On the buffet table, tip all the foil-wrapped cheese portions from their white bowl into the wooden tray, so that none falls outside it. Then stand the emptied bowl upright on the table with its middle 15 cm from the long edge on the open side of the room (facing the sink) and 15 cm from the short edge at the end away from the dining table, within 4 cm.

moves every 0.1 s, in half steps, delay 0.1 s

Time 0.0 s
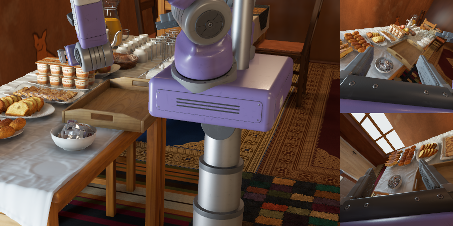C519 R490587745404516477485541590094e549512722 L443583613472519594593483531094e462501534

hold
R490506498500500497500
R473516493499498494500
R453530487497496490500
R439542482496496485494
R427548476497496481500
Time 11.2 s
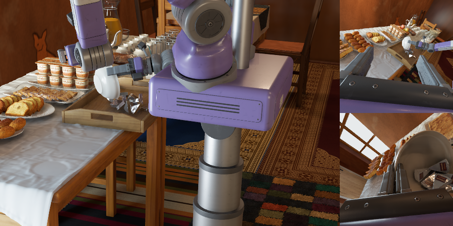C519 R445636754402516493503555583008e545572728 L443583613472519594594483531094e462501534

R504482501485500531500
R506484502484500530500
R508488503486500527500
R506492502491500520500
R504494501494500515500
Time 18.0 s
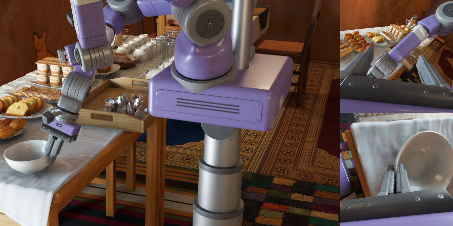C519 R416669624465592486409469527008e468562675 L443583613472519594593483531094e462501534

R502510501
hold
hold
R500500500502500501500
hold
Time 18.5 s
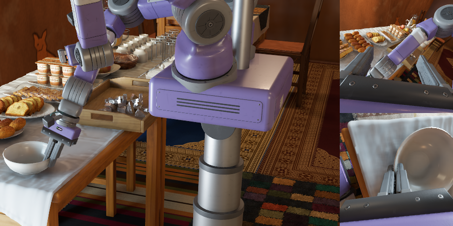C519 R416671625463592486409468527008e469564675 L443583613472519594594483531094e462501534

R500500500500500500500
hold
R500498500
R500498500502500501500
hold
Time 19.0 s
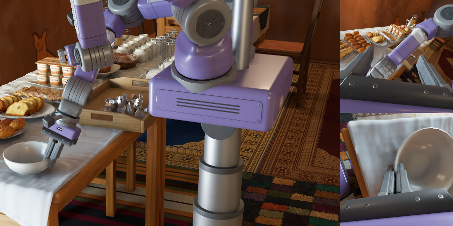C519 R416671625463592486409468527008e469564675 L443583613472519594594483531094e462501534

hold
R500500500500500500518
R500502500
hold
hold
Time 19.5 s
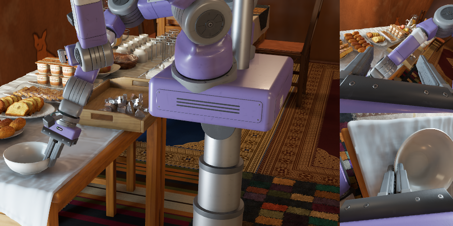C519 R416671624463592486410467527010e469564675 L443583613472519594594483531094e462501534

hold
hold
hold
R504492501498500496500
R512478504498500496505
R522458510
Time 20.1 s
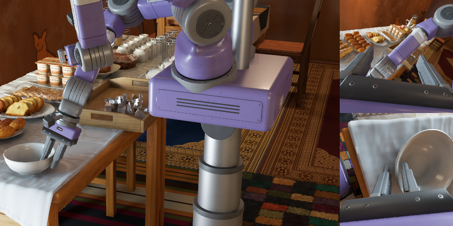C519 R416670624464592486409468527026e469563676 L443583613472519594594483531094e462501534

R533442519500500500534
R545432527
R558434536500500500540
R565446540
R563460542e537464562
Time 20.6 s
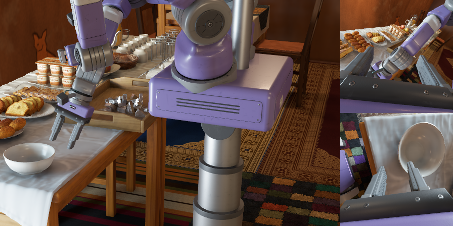C519 R427655631464592486409468528054e473549688 L443583613472519594594483531094e462501534

R552474537e533480550
R538488529
R523496516
R508498506
hold
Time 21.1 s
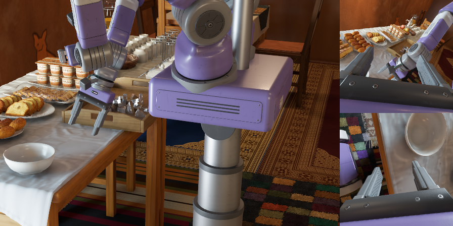C519 R439648639464592486409469527066e480544699 L443583613472519594594483531094e463501534

hold
hold
hold
hold
hold
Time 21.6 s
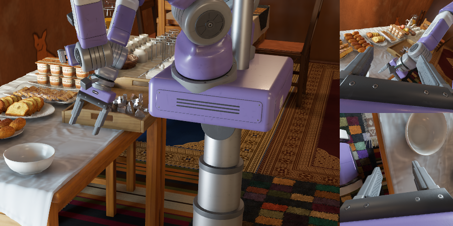C519 R440648639464592486409469527066e480544699 L443583613472519594594483531094e462501534

hold
hold
hold
hold
hold
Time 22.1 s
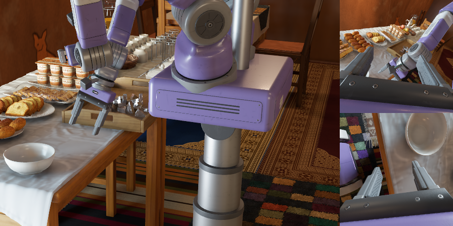C519 R439648639464592486409469527066e480544699 L443583613472519594594483531094e462501534

done
